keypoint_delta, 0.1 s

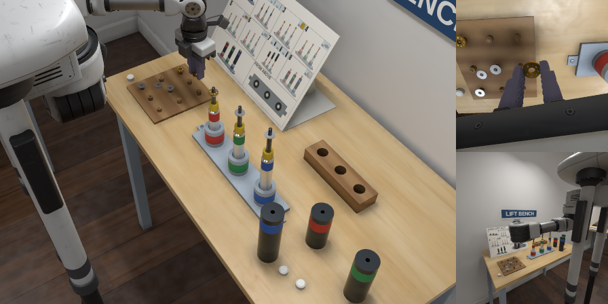R -81 953 1125, 0 100 0, 68 0 -74, 22. Base. Camera 1074, 0 75 66, 100 0 0

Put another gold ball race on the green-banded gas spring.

R527473463516501482486501515 B500500500
